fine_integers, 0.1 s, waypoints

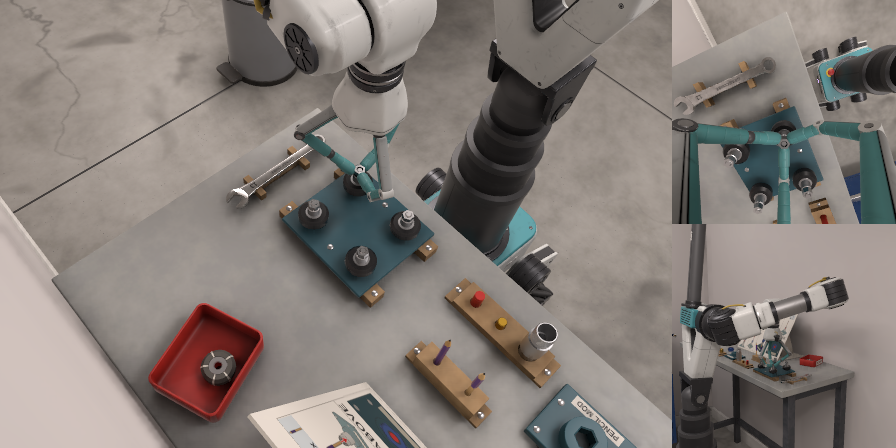R 370 -10 34, 0 0 -100, -65 76 0, 8, tips 0 -11 166, 9 5 167, -9 5 167. Camera 720 312 705, -36 -37 -86, -77 63 6
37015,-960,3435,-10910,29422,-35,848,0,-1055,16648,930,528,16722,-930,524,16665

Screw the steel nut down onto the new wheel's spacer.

37011,-1009,3487,-7167,30558,-29,1012,0,-1166,16657,1052,583,16735,-1043,543,16694
